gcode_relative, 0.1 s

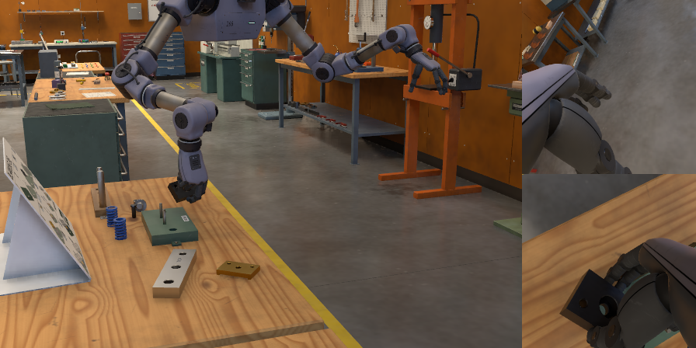R 263 -500 92, -69 17 -71, 70 -9 -71, 50, tips 15 15 124, 23 80 125, 5 80 126, -12 43 56, -28 40 51. L 592 425 293, 0 0 -100, -100 0 0, 96, tips 15 12 123, 26 -105 124, 5 -106 125, -16 -106 122, -40 -102 103. Base. Camera 1474 -1772 571, -58 78 -25, 80 59 -1

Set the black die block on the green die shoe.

T1 G91 G1 X2.0 Y-7.9 Z3.2 A2.4 B-1.7 C4.6 S35.1
